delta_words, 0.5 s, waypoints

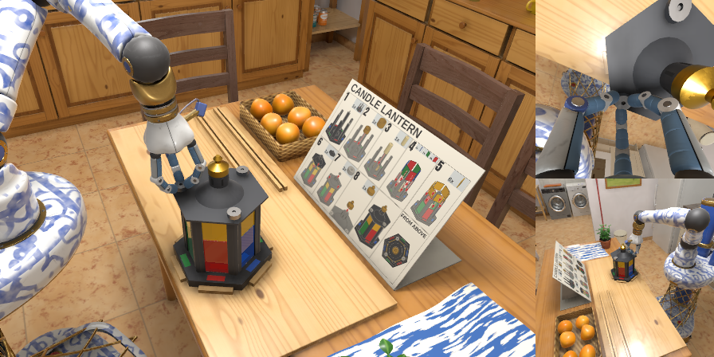R -153 556 701, 14 99 -1, 41 -7 -91, 17, tips 0 -18 145, 9 8 142, -19 4 145. Base. Camera 763, 2 61 79, 100 -3 0

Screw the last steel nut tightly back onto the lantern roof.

R down 2 near 4 tipaway 9 cw 63 close 17t500520489i482491489m531490480 B500500500
